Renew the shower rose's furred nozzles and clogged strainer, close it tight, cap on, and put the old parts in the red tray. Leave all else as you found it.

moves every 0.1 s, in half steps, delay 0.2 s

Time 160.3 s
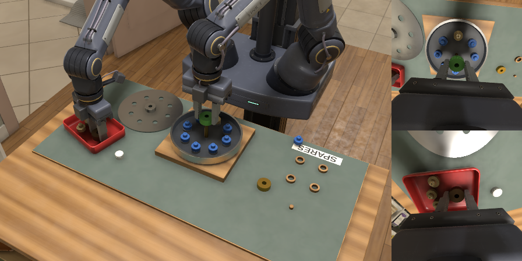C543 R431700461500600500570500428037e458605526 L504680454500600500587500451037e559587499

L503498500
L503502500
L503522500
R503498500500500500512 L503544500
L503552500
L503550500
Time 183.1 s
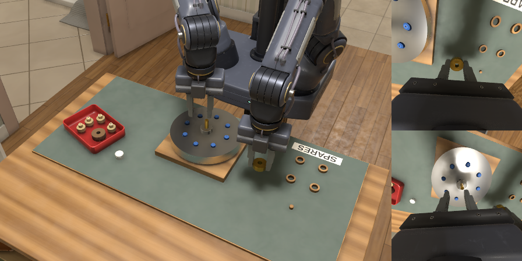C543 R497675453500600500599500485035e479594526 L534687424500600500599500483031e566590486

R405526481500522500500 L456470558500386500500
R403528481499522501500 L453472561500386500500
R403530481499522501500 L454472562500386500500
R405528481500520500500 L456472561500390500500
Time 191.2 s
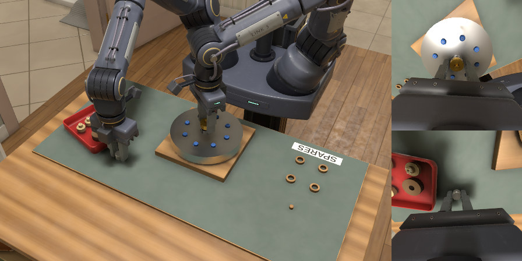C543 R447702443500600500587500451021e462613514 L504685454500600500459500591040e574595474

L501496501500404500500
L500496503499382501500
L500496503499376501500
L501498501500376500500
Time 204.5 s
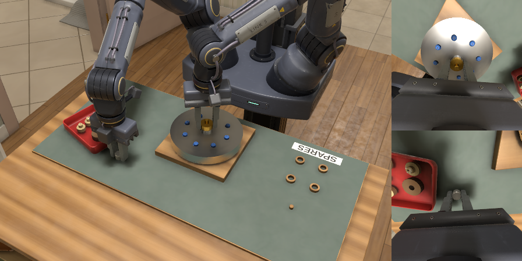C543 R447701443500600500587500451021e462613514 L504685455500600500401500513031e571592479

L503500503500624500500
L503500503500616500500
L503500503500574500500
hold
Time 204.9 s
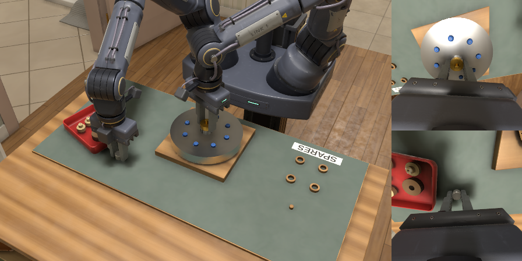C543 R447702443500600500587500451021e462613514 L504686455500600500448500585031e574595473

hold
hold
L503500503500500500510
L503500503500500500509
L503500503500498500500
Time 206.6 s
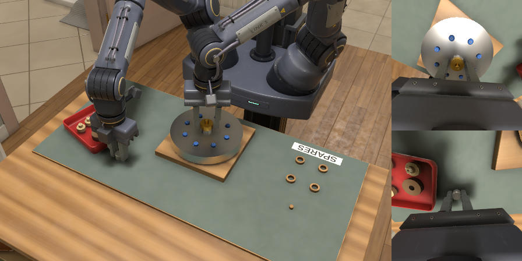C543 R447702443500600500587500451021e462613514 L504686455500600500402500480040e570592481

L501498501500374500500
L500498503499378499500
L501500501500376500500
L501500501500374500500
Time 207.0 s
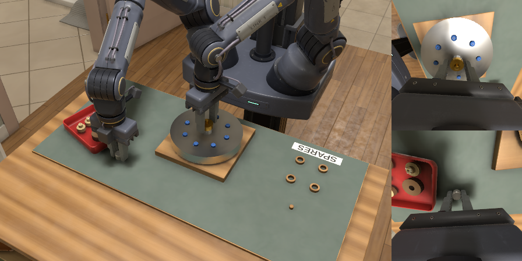C543 R447702443500600500587500451021e462613514 L504686455500600500454500411040e566590487

L501498501500376500500
L501498501500380500500
L501498501500378500500e473498532
L501500501500376500500
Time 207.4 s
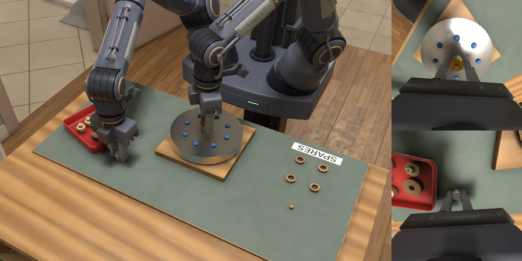C543 R447702443500600500587500451021e462613514 L504685455500600500541500409040e562588493

L500498503500376500500
L501498501500378500500
L501500501500376500500
L501500501500376500500
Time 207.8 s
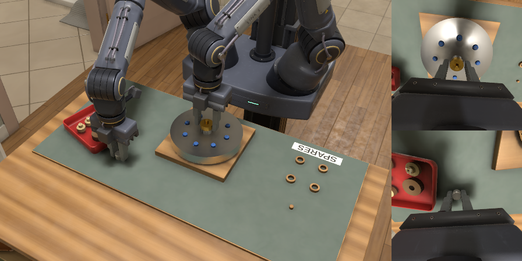C543 R447702443500600500587500451021e462613514 L504685455500600500599500485040e556588500

L501500501500376500500e463508537
L501498501500378500500
L503498503500376500500
L503498500500378500500
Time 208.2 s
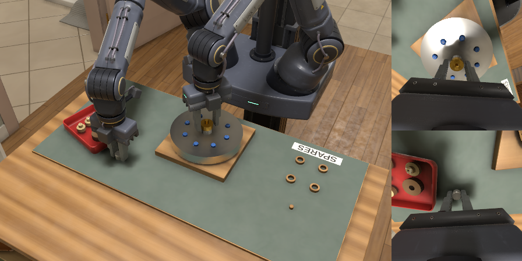C543 R447702443500600500587500451021e462613514 L504685455500600500574500568040e549590507

L503500500499376501500
L501500501499380501500e457522539
L503500503500378500500
L501498501500402500460
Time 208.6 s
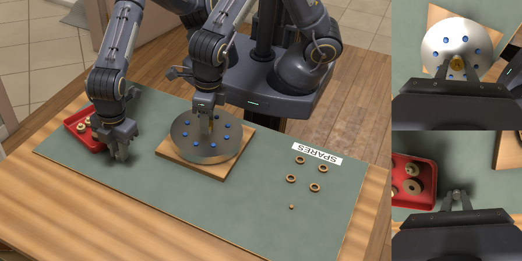C543 R447702443500600500587500451021e462613514 L504686455500600500492500600040e542593515

L501498501500448500500
L501498501500482500500
hold
hold
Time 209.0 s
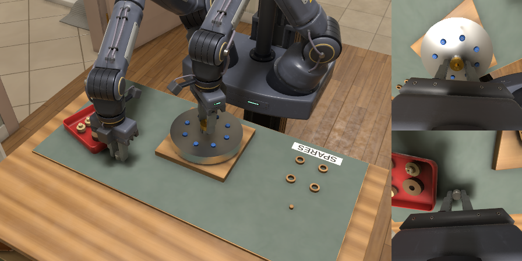C543 R447702443500600500587500451021e462613514 L504685455500600500458500591034e537596519

hold
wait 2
L503500500500548500500
L503500500500596500500
L501500501500616500500
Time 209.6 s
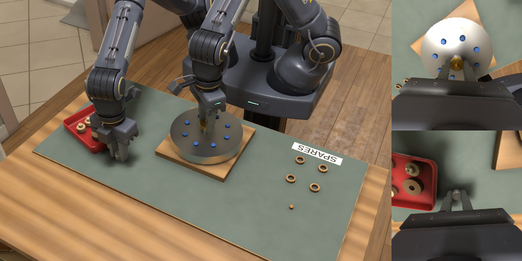C543 R447702443500600500587500451021e462613514 L504685455500600500470500595031e538595518

L501500501500618500500
L501500501500620500500
L501500501500620500500
L501500501500620500500
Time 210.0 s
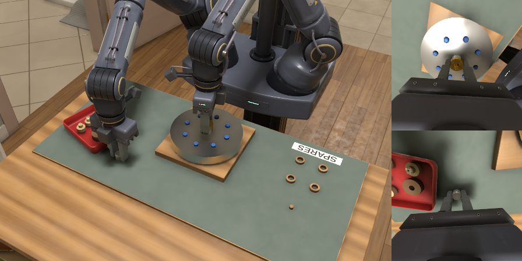C543 R447702443500600500587500451021e462613514 L504685455500600500552500586031e546591510

L501500501500616500500e527494468
L503500503500618500500
L503500503500620500500
L503500503500618500500
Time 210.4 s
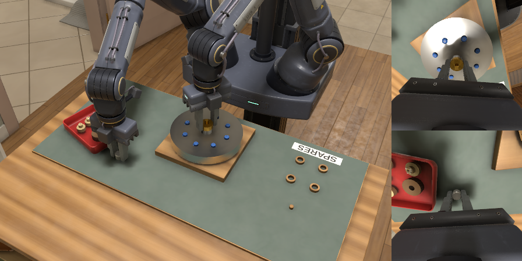C543 R447702443500600500587500451021e462613514 L504686455500600500599500516031e553589503

L503500503500618500500
L501500501500620500500
L501500501500618500500
L501500501500616500500e516504473
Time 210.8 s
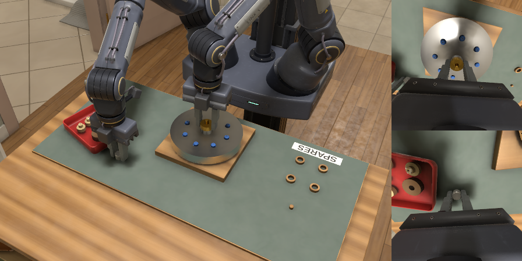C543 R447702443500600500587500451021e462613514 L504686455500600500576500435031e559588496

L503500503500618500500
L503500503500618500500
L503500503500618500500
L503500503500618500500
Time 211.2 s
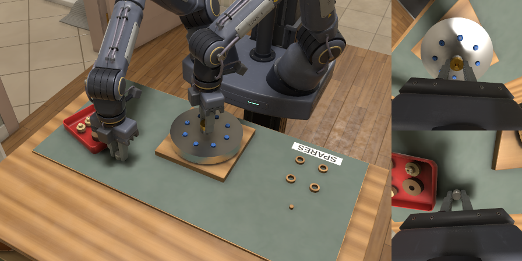C543 R447702443500600500587500451021e462613514 L504686455500600500512500401031e564589490

L501500501499616499500
L501500501499618499500
L501500501500620500500
L501500501500620500500
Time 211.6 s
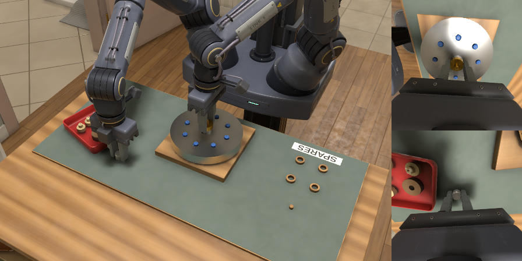C543 R447702443500600500587500451021e462613514 L504686455500600500425500434031e568591484

L501500501500618500500e511508477
L501500501500616500500
L501500501500620500500
L501500501500622500500
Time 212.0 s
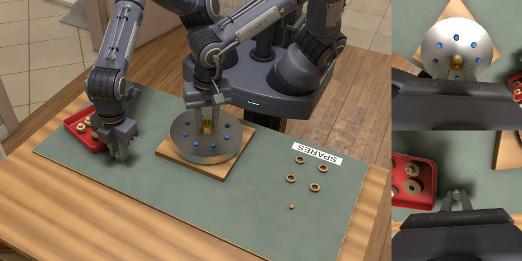C543 R447701443500600500587500451021e462613514 L504686455500600500400500502031e570592479

L501500501500612500500
L501500501500580500500
L501500501500544500500
L501500501500526500500
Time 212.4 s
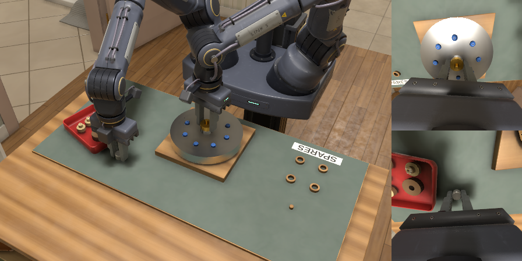C543 R447702443500600500587500451021e462613514 L504686455500600500434500575031e573595474

L501500501500520500500
L501500501500520500500
L501500501500520500500
L501500501500522500500
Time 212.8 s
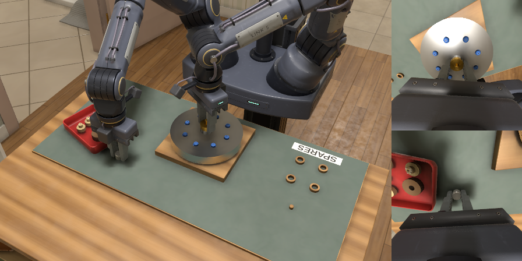C543 R447702443500600500587500451021e462613514 L504686455500600500449500586031e574596473

L503500503500522500500
L503500503500520500500e510516479
L503500503500522500500e520530461
L503500503500522500500e523540449
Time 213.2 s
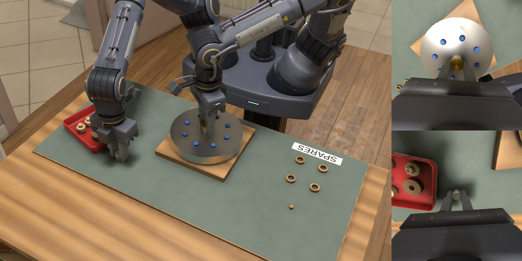C543 R447702443500600500587500451021e462613514 L504686455500600500463500593031e575597471

L501498501500494500500e491492511
hold
hold
hold
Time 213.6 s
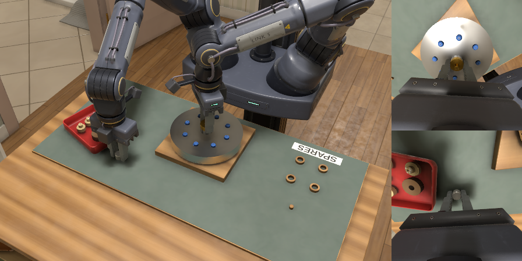C543 R447701443500600500587500451021e462613514 L504686455500600500467500594031e575598470

hold
L501500501500508500500e509516477
L501498501500518500513e519534456
L501498501500516500500
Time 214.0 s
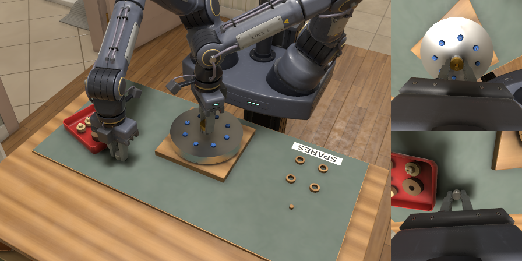C543 R447701443500600500587500451021e462613514 L504686455500600500468500595031e576599469

hold
hold
hold
hold
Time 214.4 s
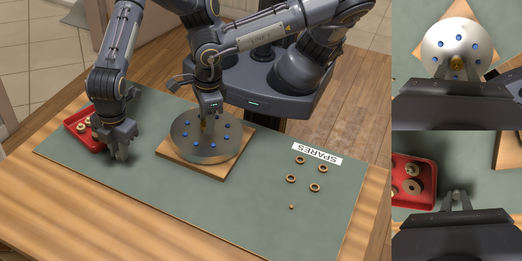C543 R448701443500600500587500451021e462613514 L504686455500600500474500597044e578602465

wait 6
L501496501e501506493
L501476501e509504494
L504456501e514500497
L513448499e523500497
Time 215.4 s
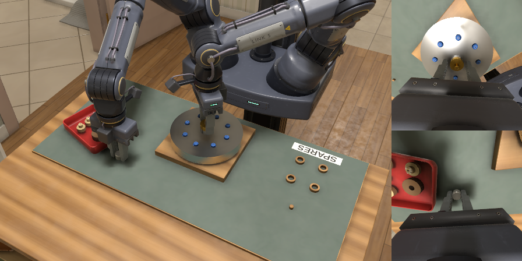C543 R447702443500600500587500451021e462613514 L504685455500600500474500597044e579602464

L521454496500498500500e528502495
L523468494500482500500e523498500
L520484497500462500500e514492509
L521494499500432500500
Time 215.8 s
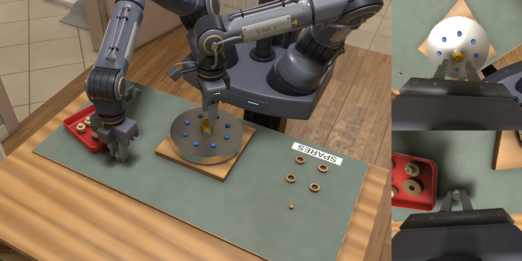C543 R448701443500600500587500451021e462613514 L507675454500600500473500596044e584601464

R501494501 L523496497500408500500
R501476501 L527494493500396500500
R508456503 L533494493500392500500
R532440507 L538496493500386500500
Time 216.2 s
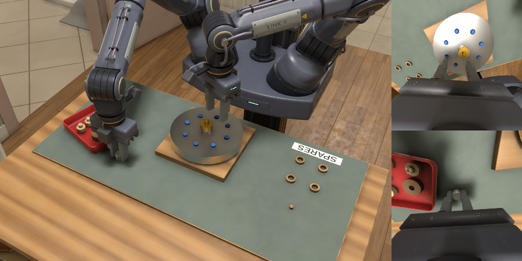C543 R448701443500600500587500451021e462612514 L512674453500600500428500569044e587597469

R562436512 L538496493500386500500
R585444515 L540498492500386500500
R597454516 L542498489500384500500
R602464518 L541498490500388500500
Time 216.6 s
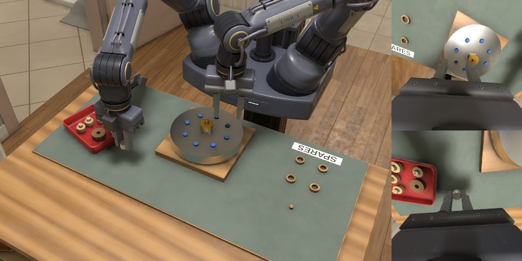C543 R459688444500600500587500451021e468605519 L520673450500600500401500484044e591592476

R606464519 L541498490500386500500
R605464518 L542498492500386500500
R605466518 L542498492500386500500
R597468516 L541498490500390500500
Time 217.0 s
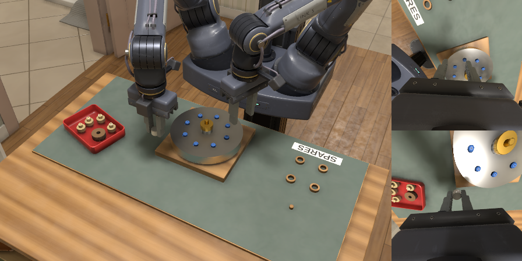C543 R478681447500600500587500451021e477598522 L528673448500600500437500423044e595589483

R589470516 L541498490501390499500
R572476513 L541498490500388500500
R552482510 L542498492500386500500
R525490506 L540498492500390500500
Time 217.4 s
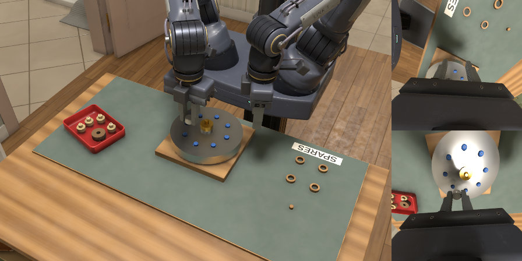C543 R499674450499600500587501451021e484595524 L538673445500600500523500403044e598587488

R508496503 L537498492500398500500
L528498495500418500500
L521498499500442500500
L511498500500470500500
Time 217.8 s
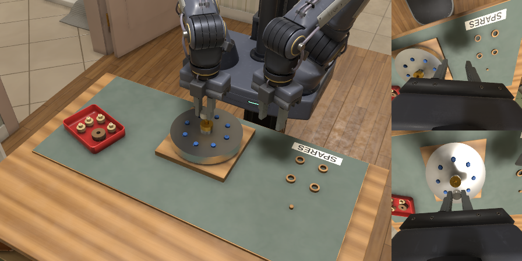C543 R503673450500600500587500451021e485594524 L545673443500600500578500437044e600586492

hold
hold
hold
hold
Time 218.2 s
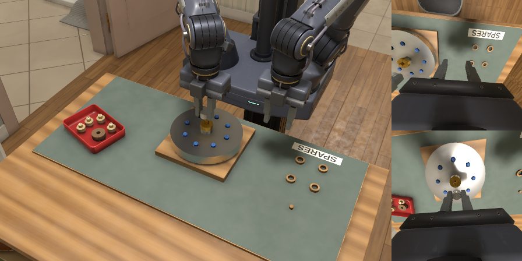C543 R503673450500600500587500451021e485594524 L547673443499600500588500453044e601585492

hold
R497498503 L497500503
L496498504
hold
L500498503
hold
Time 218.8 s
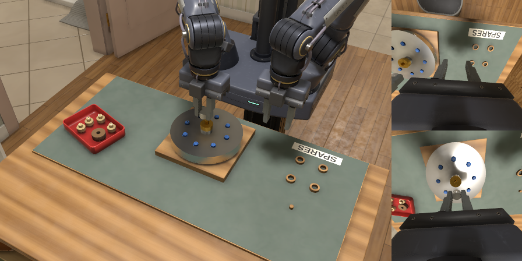C543 R502673451500600500587500451021e485594524 L546673443500600500588500453044e601585492

R500500506
R506508517
R511518528
R510524524
R504524513
R500522506
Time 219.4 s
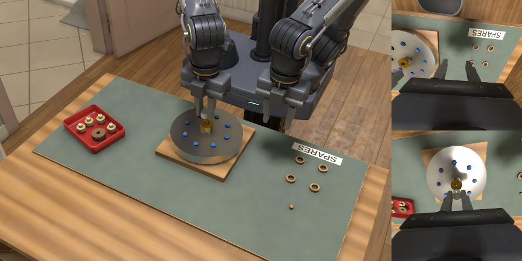C543 R504676454500600500587500451021e485593526 L546673443500600500588500453044e601585492

R500518503
R500510503
hold
hold
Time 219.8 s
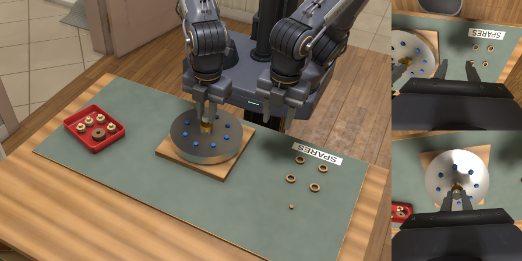C543 R504681455500600500587500451021e485593525 L546673443500600500588500453044e601585492

hold
R500504503
R500508503
R499510501
R499510501
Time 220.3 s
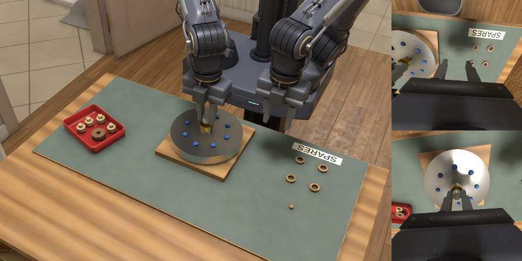C543 R504682455500600500587500451021e485594525 L546673443500600500588500453044e601585492

hold
hold
hold
R499504504
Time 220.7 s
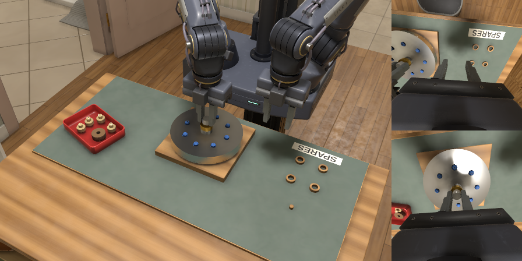C543 R504682455500600500587500451021e485594525 L546673443500600500588500453044e601585492

R499502504
R499498504
R499496504
hold
hold
R500496503500500500514
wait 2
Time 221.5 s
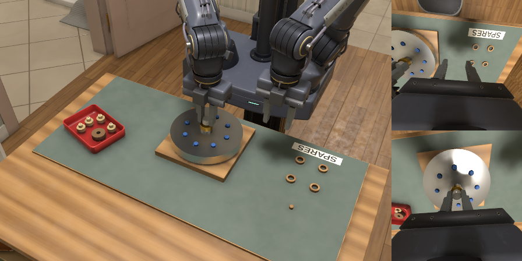C543 R504682455500600500587500451021e485594525 L546673443500600500588500453044e601585492

hold
hold
hold
R497488503
R496468504
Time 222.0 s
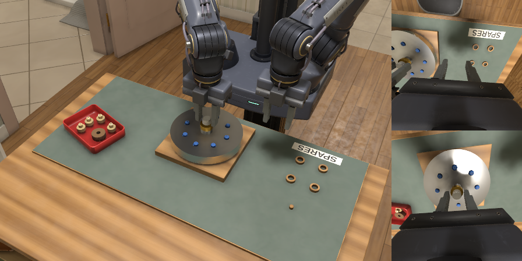C543 R504682455500600500587500451035e485594525 L546673443500600500588500453044e601585492

R484450515
R464444535
R443444553
R429448565
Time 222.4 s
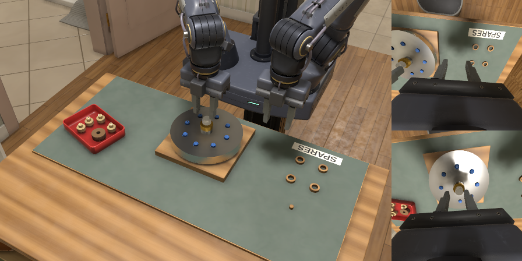C543 R501673458500600500587500451035e483591531 L546673443499600500588500453044e601585492

R426454567
R427458566
R440466556
R454474542
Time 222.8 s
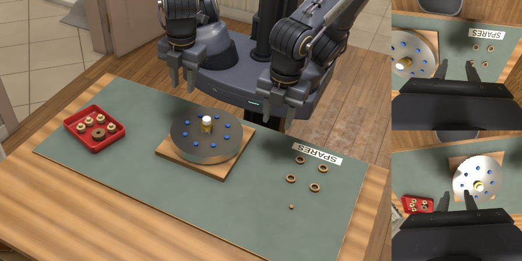C543 R484662473500600500587500451035e477586547 L546673443500600500588500453044e601585492

R473484527
hold
R499496504
hold
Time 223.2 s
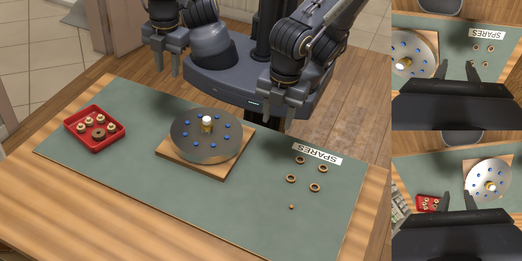C543 R479660477500600500587500451035e475584554 L546673443500600500588500453044e601585492

hold
hold
hold
hold
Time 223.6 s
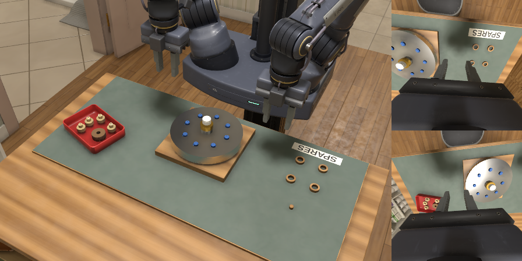C543 R479659477500600500587500451035e475584554 L546673443500600500588500453044e601585492

hold
hold
hold
hold
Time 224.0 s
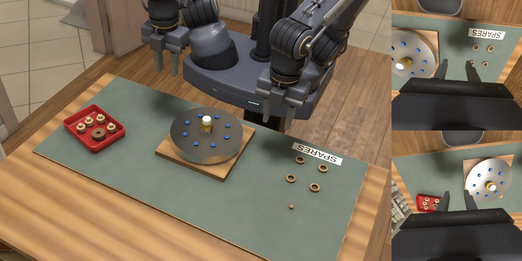C543 R479659477500600500587500451035e475584554 L546673443500600500588500453044e601585492

done
